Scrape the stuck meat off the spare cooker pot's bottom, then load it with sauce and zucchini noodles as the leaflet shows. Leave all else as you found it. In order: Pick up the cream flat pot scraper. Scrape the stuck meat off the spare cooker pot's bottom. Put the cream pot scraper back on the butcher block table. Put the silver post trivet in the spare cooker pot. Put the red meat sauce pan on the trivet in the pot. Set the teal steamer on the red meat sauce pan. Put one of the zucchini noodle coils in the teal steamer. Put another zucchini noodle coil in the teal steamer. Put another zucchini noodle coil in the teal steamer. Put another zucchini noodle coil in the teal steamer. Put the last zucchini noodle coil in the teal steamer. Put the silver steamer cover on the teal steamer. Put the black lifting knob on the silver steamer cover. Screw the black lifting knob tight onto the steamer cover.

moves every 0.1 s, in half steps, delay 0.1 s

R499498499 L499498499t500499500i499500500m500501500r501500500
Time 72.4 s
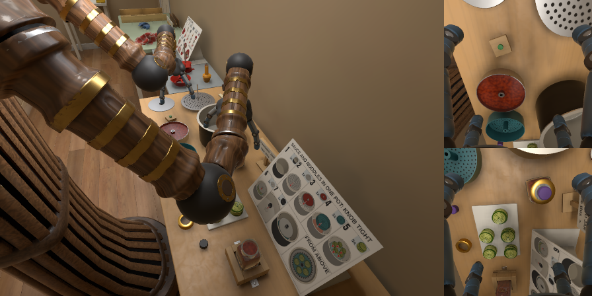C543 R512640417497600509589507454195t500390679i609500679m500609679r391500679e494584310 L441653519504600499546499589195t500610679i610500679m500390679r390500679e444580416

R507490487500500494500t500505500i495500500m500495500r505500500 L506488503504502496500t500494500i494500500m500506500r506500500
R525476468502500487500 L515470510513504490500t500488500i488500500m500512500r512500500
R540462449502502482500t500504500i496500500m500496500r504500500 L524458513519506488500t500489500i488500500m500512500r512500500
R550454436502502479500t500502501i496500501m500496501r504500501e509482442 L525456512519506488500t500492500i489500500m500511500r511500500
R554452432502500476500t500507502i488500503m500488503r512500503e510476435 L525456512519506488500t500495500i489500500m500511500r511500500
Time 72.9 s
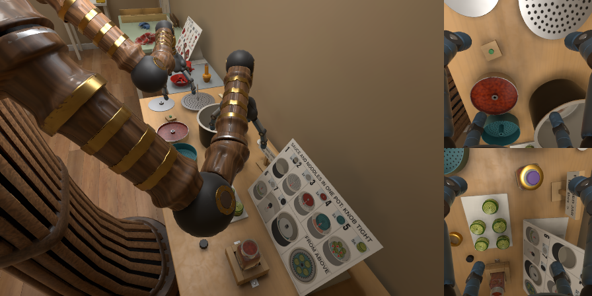C543 R519634410508599510589498454189t500396679i604500679m500604679r396500679e494584303 L446647522510599508548488587174t500597679i597500679m500403679r403500679e445579413

R556454431501500475500t500499500i499500500m500499500r501500500e506478437 L525456515520506486500t500495500i489500500m500511500r511500500
R556454434501502475500t500503501i494500501m500494501r506500501e502478438 L526458516520506486500t500494500i489500500m500511500r511500500
R554452435502502476500t500497499i506500498m500506498r494500498e500476436 L524460516519506488500t500492500i489500500m500511500r511500500
R553452436502502476500e498474436 L524458516519506488500t500492500i489500500m500511500r511500500
R553452434501502475500e493476438 L524458516520506486500t500491500i488500500m500512500r512500500
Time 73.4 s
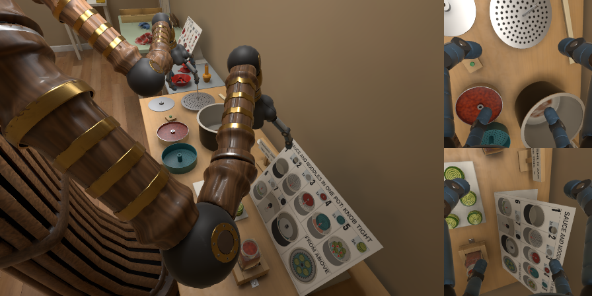C543 R536621391531594513586479453182t500398680i600500680m500600680r400500680e494578284 L453635527522594525551467580147t500587679i580500679m500420679r420500679e444578406

R554452435501502475500t500499499e490476437 L526458516520506486500t500491500i488500500m500512500r512500500
R556452434502502476500e488474437 L524460516520506486500t500491500i488500500m500512500r512500500
R554452435502502476500e485474437 L524460516519506485500t500491500i488500500m500512500r512500500
R554452435502502473500e480476439 L522458518519506485500t500491500i488500500m500512500r512500500
R554452435502500473500e476476440 L525458518519506488500t500489500i488500500m500512500r512500500
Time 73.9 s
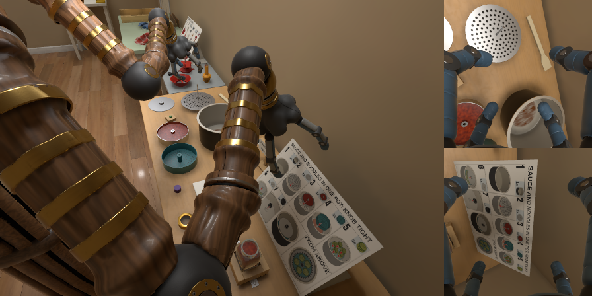C543 R553608373552584514578461451187t500396679i603500679m500603679r397500679e490571266 L461623531535585540549447569114t500572679i562500679m500438679r438500679e442579401

R554452435502500476500e473476443 L525460518519504488500t500488500i487500500m500513500r513500500
R553452434502502476500e470478445 L524460516520506486500t500488500i487500500m500513500r513500500
R553452434502502473500e467480448 L524460516520506486500t500487500i487500500m500513500r513500500
R547458442502502476500e470484457 L522460518520506486500t500487500i494500500m500506500r506500500
R537466454502502482500e475488468 L522458518520506486500t500487500i495500500m500505500r505500500
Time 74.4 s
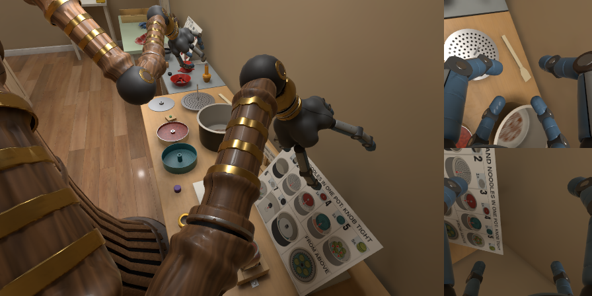C543 R570594353571568515565444449187t500396679i603500679m500603679r397500679e481564248 L470610537548570553545429554073t500551679i542500679m500458679r458500679e438581398

R522480474502500487500 L517470515514504489500t500498499i497500499m500503499r503500499
R507490490 L507488507t500494497i488500496m500512496r512500496
Lt500496500i499500500m500501500r501500500
Lt500497501
Lt500498502m500495502
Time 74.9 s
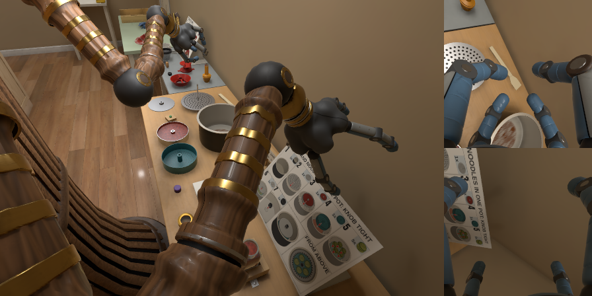C543 R574592350575564516562441449187t500396679i603500679m500603679r397500679e478563245 L473607539552565556543424548058t500542678i536500678m500464678r464500678e437582398

R496498501 Lt500497499i497500499m500503499r503500499
L494498500t500498500i501500500m500499500r499500500
R494496503 L493498501
hold
R494496503
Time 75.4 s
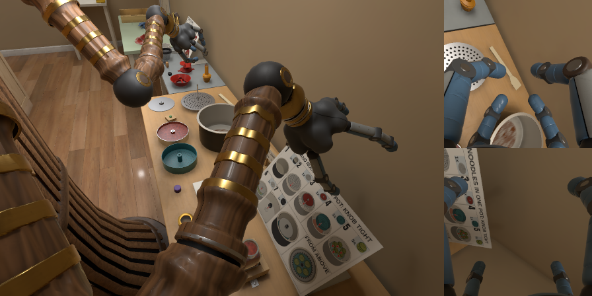C543 R573591350575564516562441448187t500396679i603500679m500603679r397500679e478563245 L473606538552564556543424548059t500540679i539500679m500461679r461500679e437582397

hold
hold
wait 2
L497498503500502500500
L497496506501504501500
L497496508503504503500
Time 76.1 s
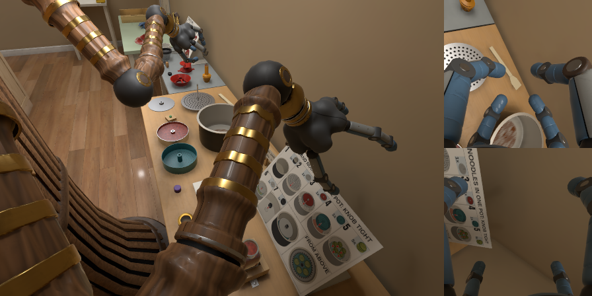C543 R573591350575564516562441448187t500396679i603500679m500603679r397500679e478563245 L473606539552565556544424548059t500540679i539500679m500461679r461500679e437582398

L500494508503504503500
L500492508504506504500
L500492511505508506500
L500490514505508506500
L498490516507508507500
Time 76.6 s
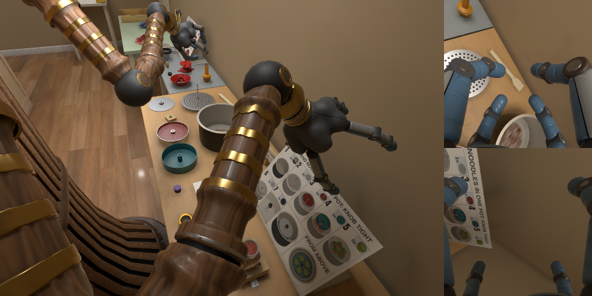C543 R573591350575564516562441448187t500396679i603500679m500603679r397500679e478563245 L473604542552565555551424541059t500540679i539500679m500461679r461500679e436585403

L500490514508510509500
L500490517508512509500
L500488517510514510500
L500490517510514513500
L497492517510516513500
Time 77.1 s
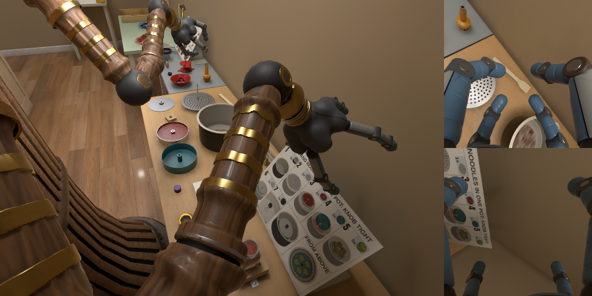C543 R573591350575564516562441448187t500396679i603500679m500603679r397500679e478563245 L474602545552566555561427530059t500540679i539500679m500461679r461500679e433588408

L497492517511518514500
L497492517509518516500
L495496515509518519500
L494500514511520520500e479518536
L493502513511522520500e472522537
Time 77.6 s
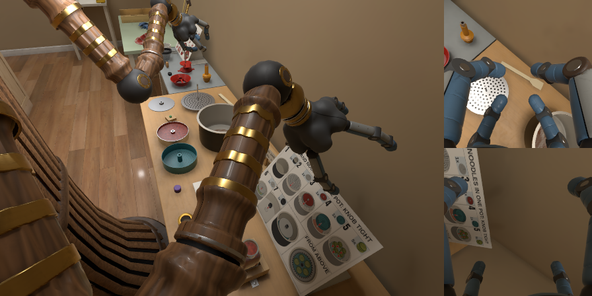C543 R573591350575564516562441448187t500396679i603500679m500603679r397500679e478563245 L474600550549570552578438510059t500540679i539500679m500461679r461500679e429593418

L488506511509522521500e472520537
L487510510509524524500e471518536
L486514508511524526500e469518535
L484518507508526526500e468518533
L483522502508526526500e467518534
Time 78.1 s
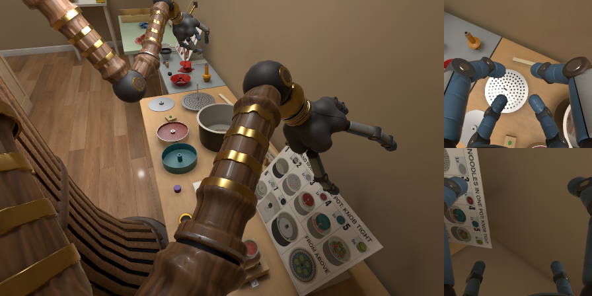C543 R573591350575564516562441448187t500396679i603500679m500603679r397500679e478563245 L471604552543576548590459486059t500540679i539500679m500461679r461500679e420598428

L483524500506526524500e465518530
L483524497505526523500e465516530
L487522495504526521500e467512529
L492522494502524517500e471510527
L499518493501524513500e474508525
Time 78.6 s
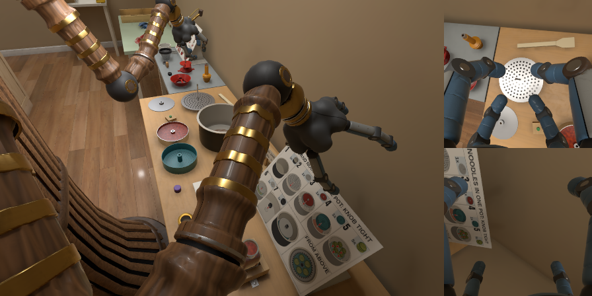C543 R573591350575564516562441448187t500396679i603500679m500603679r397500679e478563245 L468610551537583543591478464059t500540679i539500679m500461679r461500679e411602434

L505512490501524510500e477506525
L512506489501524507500e481504524
L519500488501526504500e487502524
L524492488503528503500e491500522
L529484489507530502500e494498522
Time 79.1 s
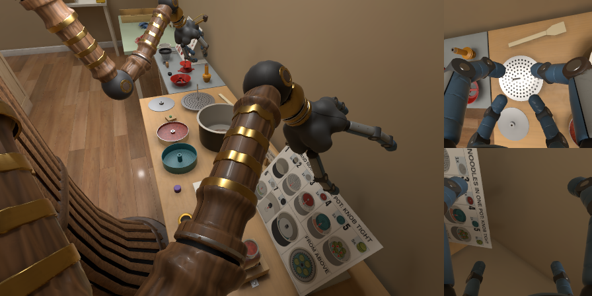C543 R573591350575564516562441448187t500396679i603500679m500603679r397500679e478563245 L473612547539585535580487441059t500540679i539500679m500461679r461500679e404604442

L531478490510532502500e498496524
L531476490511536503500e502496526
L533472491513540505500e505494528
L533468491515542505500e503492530
L530468491518542508500e502490531
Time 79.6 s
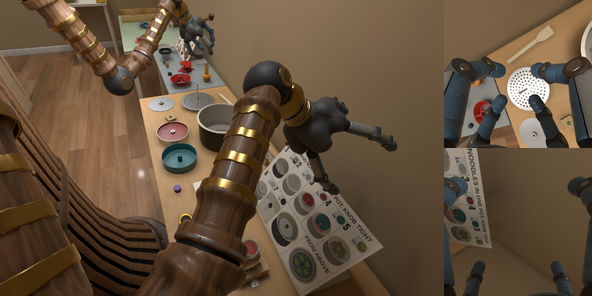C543 R573591350575564516562441448187t500396679i603500679m500603679r397500679e478563245 L483605544547583530554499416059t500540679i539500679m500461679r461500679e404603449

L527470491520544509500e502492531
L524470491520544509500e501492533
L521472491521546510500e501490533
L519476491521546510500e498490532
L516478491521546510500e496492534
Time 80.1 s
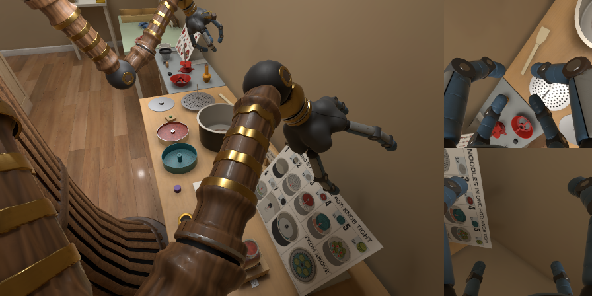C543 R573591350575564516562441448187t500396679i603500679m500603679r397500679e478563245 L490598541549583526518520404059t500540679i539500679m500461679r461500679e403601455

L513480490522546512500e493492534
L510484490521546513500e492490535
L507488490521546513500e489490535
L506490489522546515500e488490534
L506490486524548516500e488490536
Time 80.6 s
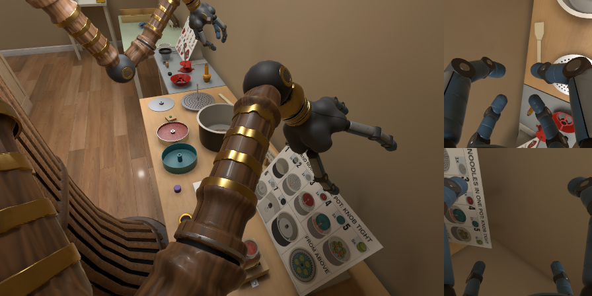C543 R573591350575564516562441448187t500396679i603500679m500603679r397500679e478563245 L493594538549584522472539412059t500540679i539500679m500461679r461500679e401599464

L507488487525548515500e489488538
L510486488525548515500e490486539
R497498500 L517484486526550516500e492482541
L522480488529548516500e495480544
L524478488531546515500e495478544
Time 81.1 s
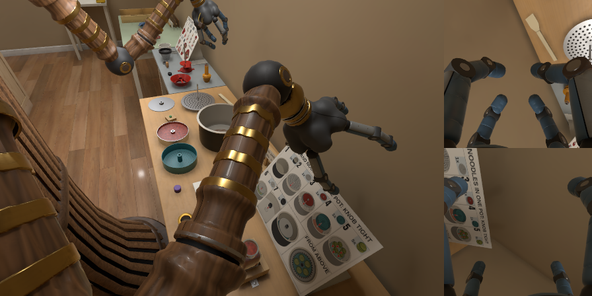C543 R573591350575564516562441448187t500396679i603500679m500603679r397500679e478563245 L498591535545586522431550447059t500540679i539500679m500461679r461500679e397596474

L526478487532546514500e496476545
L524480485532546516500e496474545
L523484484532546516500e496474545
L520488486532544516500e493472545
L516494488532544519500e490472542
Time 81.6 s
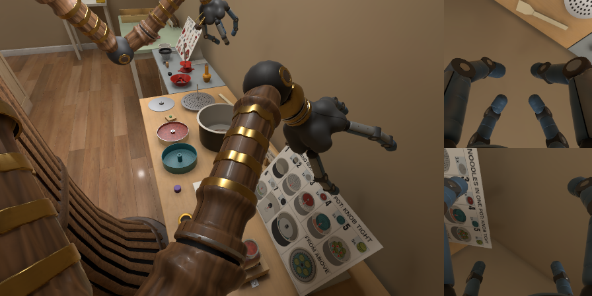C543 R573591350575564516562441448187t500396679i603500679m500603679r397500679e478563245 L505586531543585530411545498059t500540679i539500679m500461679r461500679e395590486

L510500488531542521500e489470541
L505508487529540522500e488472539
L499514490528540523500e485474539
L495518494528540523500e483474538
L490520498526538525500e481472538
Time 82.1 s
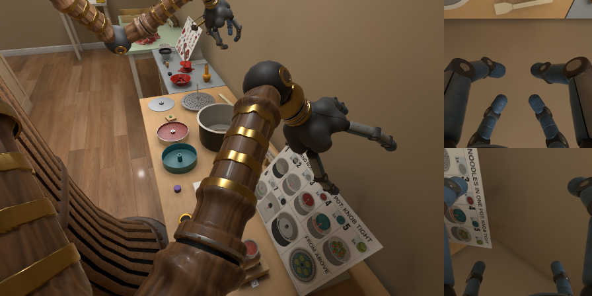C543 R573591350575564516562441448187t500396679i603500679m500603679r397500679e478563245 L507589528537584540413516547059t500540679i539500679m500461679r461500679e390581498

L483524502525538526500e476472536
L476524506523538525500e469474535
L470524509522540523500e462476533
L464522512521538522500e458476531
L461520514519534520500e457478527
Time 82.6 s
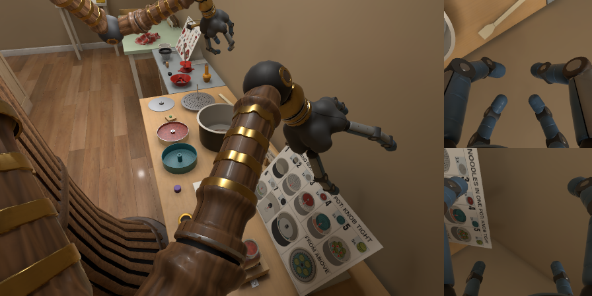C543 R573591350575564516562441448187t500396679i603500679m500603679r397500679e478563245 L502595530534582546434486574059t500540679i539500679m500461679r461500679e382576506

L461518514515532519500
L463516513512530516500
L464512512510528513500
L463512510508526512500
L464510509510524510500
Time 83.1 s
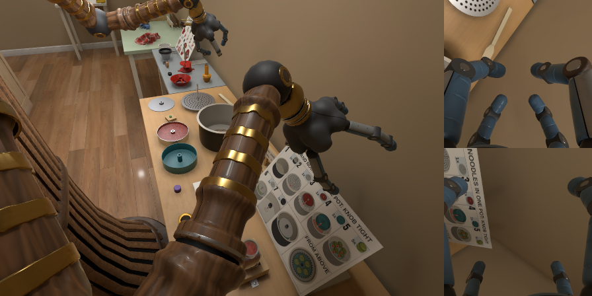C543 R573591350575564516562441449187t500396679i603500679m500603679r397500679e478563245 L492600534535581547461467586059t500540679i539500679m500461679r461500679e369572511

L466510508510522510500
L466510505507522510500
L467510503505520509500
L467510503505518509500e467494501
L469510502505518509500e469496499
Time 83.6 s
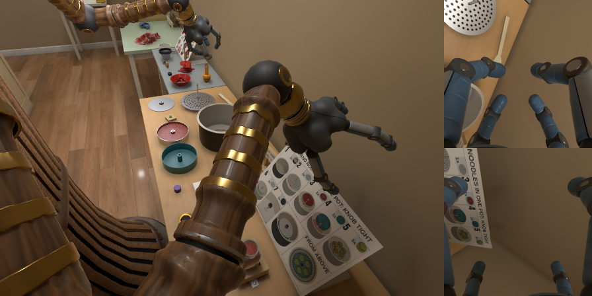C543 R573591350575564516562441449187t500396679i603500679m500603679r397500679e478563245 L484603536537581546483457589059t500540679i539500679m500461679r461500679e357568513

L469510499505518509500e470494501
L472508499504516507500e472492502
L473508498504514507500e476492501
L475508499504512507500e476494501
L477508497503512506500e479494501
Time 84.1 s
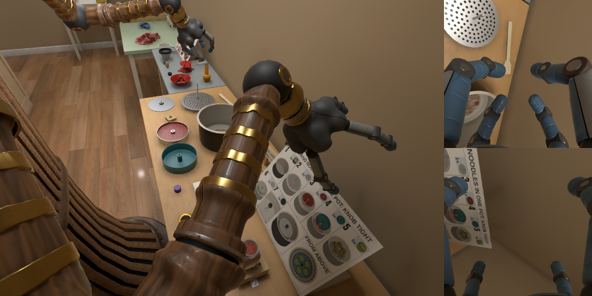C543 R573591350575564516562441449187t500396679i603500679m500603679r397500679e478563245 L476606535538581544500452588059t500540679i539500679m500461679r461500679e347567513

L479506498503510503500e480494499
L480506497503510503500e482496498
L482506498501510504500e486496500
L485504495501508504500e492496500
L486504497503506503500
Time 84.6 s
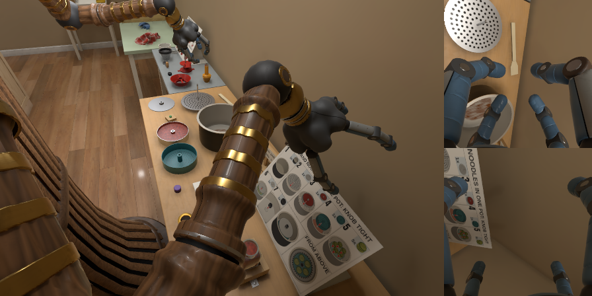C543 R573591350575564516562441449187t500396679i603500679m500603679r397500679e478563245 L471608535539582542511450586059t500540679i539500679m500461679r461500679e341566512

L489502497501504501500
L492500497501504501500
L493500498
hold
hold
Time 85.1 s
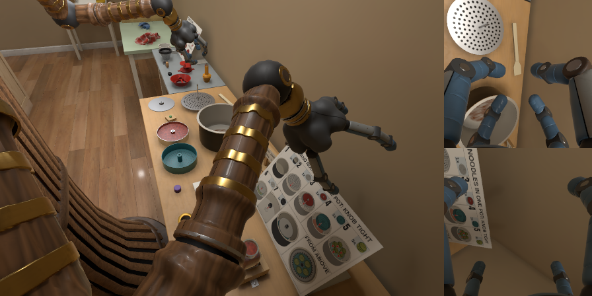C543 R573591350575564516562441449187t500396679i603500679m500603679r397500679e478563245 L469609535539582542514449585059t500540679i539500679m500461679r461500679e338565512

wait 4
L499498496
hold
L499498499
hold
hold
B500505499
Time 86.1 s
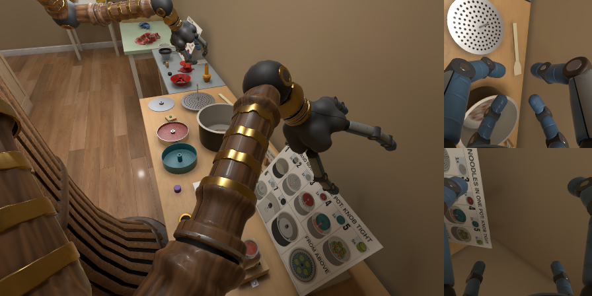C543 R573591350575564516562441449187t500396679i603500679m500603679r397500679e478563245 L469609534539582542514449585059t500540679i539500679m500461679r461500679e338565512

B501515497
B501525495
B502534493
B502543491
B503550490
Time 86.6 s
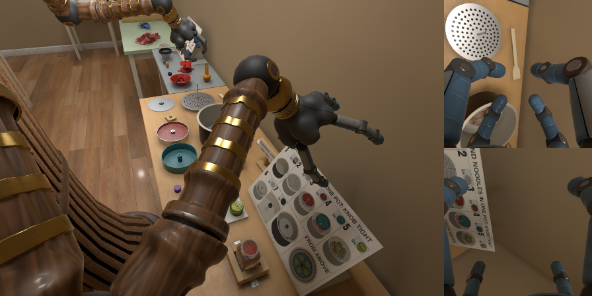C543 R568591357575564515561441447187t500396679i603500679m500603679r397500679e472563253 L468609543540582542516449585059t500540679i539500679m500461679r461500679e336565521

B503555489
B503558488
B503560487
B504559488
B504557489
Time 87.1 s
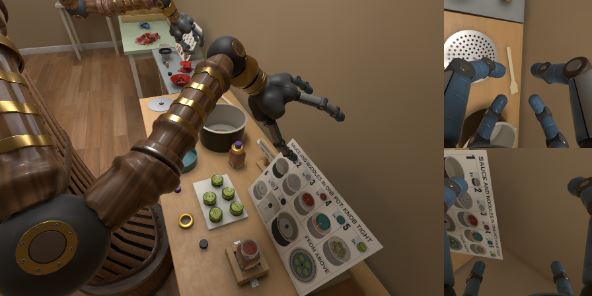C543 R554591380576564511558441445187t500396679i603500679m500603679r397500679e452563281 L463609571542582539520449584059t500540679i539500679m500461679r461500679e331565557

B503553489
B502548490
B502540492
B502531494
B501522495
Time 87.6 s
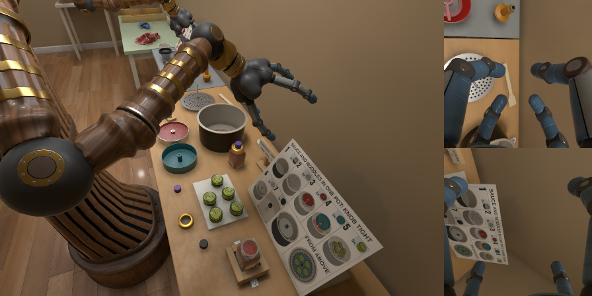C543 R545591397576564508556440443187t500396679i603500679m500603679r397500679e440563301 L460609591543582538523450583059t500540679i539500679m500461679r461500679e328565581

B500512497
hold
hold
hold
hold
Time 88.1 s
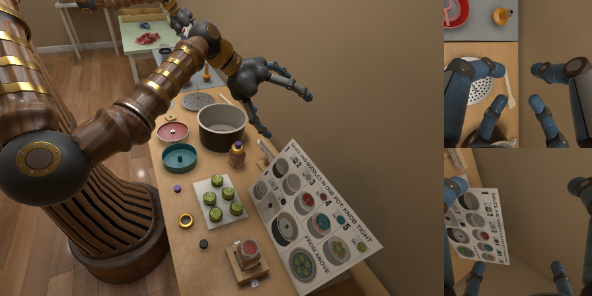C543 R544591398576564508556441442187t500396679i603500679m500603679r397500679e438563303 L460609592544582538523449583059t500540679i539500679m500461679r461500679e328565584

hold
hold
R497504500e503506503 L497506500e504506501
R497516497e503516503 L497514497e504518501
R498528496e503528503 L498526496e504530501
